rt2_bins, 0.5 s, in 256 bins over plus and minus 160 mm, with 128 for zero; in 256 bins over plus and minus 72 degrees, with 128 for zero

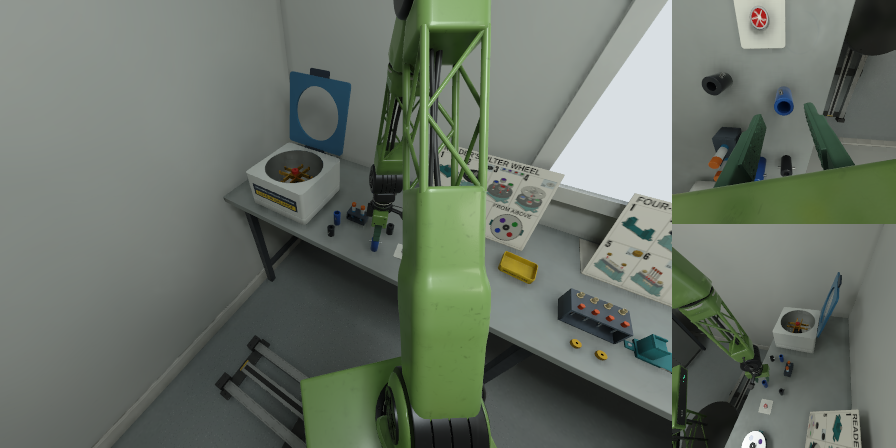R 603 -97 92, 0 0 -100, -92 40 0, 51. Base. Head -12 46. Camera 18 178 794, 68 -14 -72, -21 -98 0

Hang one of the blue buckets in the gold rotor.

0 128 128 93 128 128 128 141 128 128 128 128 128
